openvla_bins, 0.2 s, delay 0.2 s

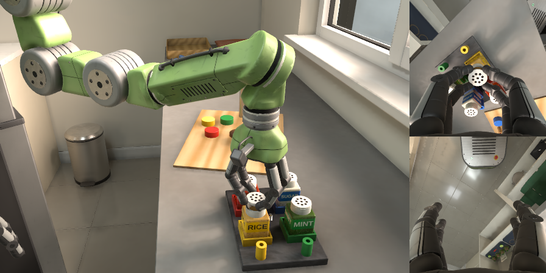R -343 182 476, 2 89 46, 77 -31 56, 126, tips 18 -74 147, 18 74 147, -18 74 147, -18 -74 147. L 96 111 642, 2 89 45, -83 -24 50, 15, tips 19 15 146, 18 -16 146, -18 -16 146, -18 17 146. Base. Camera 508, -2 -89 -46

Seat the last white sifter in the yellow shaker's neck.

128 128 128 128 128 128 255 128 128 128 128 128 128 128 128 128 128 128 128 128 131 129 128 128 128 0 128 128 128 128 128 128 128 128 128 128 128 128 128 128 128
